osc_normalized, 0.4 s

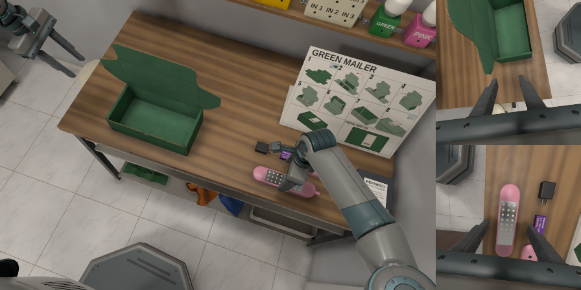R 648 -334 796, 2 3 -100, 100 5 2, 90. L 640 392 951, 19 -33 -93, -98 -7 -17, 50. Base. Camera 280 -209 1659, 39 13 -91, 41 -91 5

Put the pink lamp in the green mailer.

[0.002, -0.010, -0.002, -0.004, -0.003, 0.011, -0.40, 0.000, 0.000, 0.000, 0.000, 0.000, 0.000, 0.22, 0.000, 0.000, 0.000]
